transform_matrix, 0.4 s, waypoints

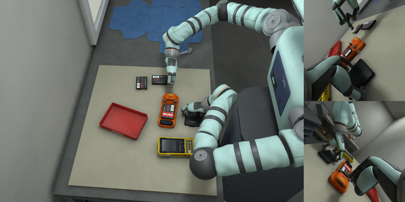R 459 -129 86, 3 38 -92, 7 92 38, 0, tips 17 37 68, 15 40 105, 5 36 62. L 364 -20 16, 0 0 -100, -100 10 0, 39, tips 13 -5 99, 12 -75 100, 5 -38 53. Base. Camera 465 593 981, 7 -58 -81, -100 -7 -3
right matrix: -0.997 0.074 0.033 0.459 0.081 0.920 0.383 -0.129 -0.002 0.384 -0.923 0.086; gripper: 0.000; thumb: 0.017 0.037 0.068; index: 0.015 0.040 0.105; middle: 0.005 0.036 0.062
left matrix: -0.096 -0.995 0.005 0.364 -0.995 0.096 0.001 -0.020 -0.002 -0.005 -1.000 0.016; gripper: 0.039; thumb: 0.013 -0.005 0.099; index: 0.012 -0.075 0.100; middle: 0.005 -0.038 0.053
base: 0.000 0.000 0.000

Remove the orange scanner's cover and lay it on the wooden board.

right matrix: -0.996 0.081 0.034 0.458 0.088 0.918 0.387 -0.130 0.000 0.388 -0.922 0.085; middle: 0.005 0.036 0.063
left matrix: -0.095 -0.995 0.004 0.364 -0.995 0.095 -0.003 -0.020 0.003 -0.005 -1.000 0.014; gripper: 0.041; thumb: 0.013 -0.003 0.101; index: 0.012 -0.077 0.102; middle: 0.005 -0.038 0.054
